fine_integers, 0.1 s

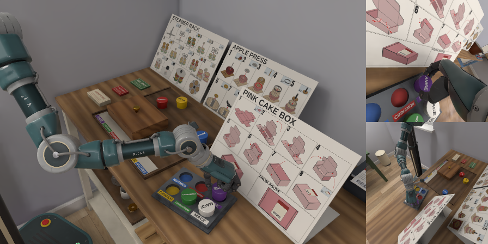R 277 -727 61, 0 -2 -100, 50 -87 1, 42, tips 15 17 124, 24 74 125, 6 74 125, -10 43 56, -22 41 51. Base. Camera -353 -976 812, 68 42 -60, 53 -85 1
27696,-72660,6069,30197,8114,-92,4171,1468,1716,12429,2417,7361,12508,607,7413,12539,-996,4269,5615,-2188,4150,5082,0,0,0

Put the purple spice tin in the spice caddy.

27671,-72703,5382,30198,8116,-106,2670,1552,3939,12015,2278,6315,12311,598,6233,12220,-1014,4252,5603,-2117,4067,5151,-20,-17,-1
